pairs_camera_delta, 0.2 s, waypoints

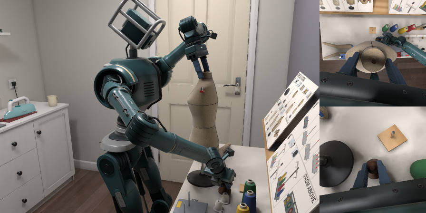R 269 322 1098, 38 66 65, 78 15 -61, 22. L 183 -133 1097, 32 95 6, -53 24 -81, 63. Base. Camera 1437, -2 -97 -26

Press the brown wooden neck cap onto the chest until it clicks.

R: position x=-6 y=-24 z=-18 rotation rx=+0.0 ry=+0.7 rz=+0.2 grip=-10 | L: position x=+0 y=+0 z=+0 rotation rx=-0.1 ry=+0.0 rz=-0.1 grip=+16
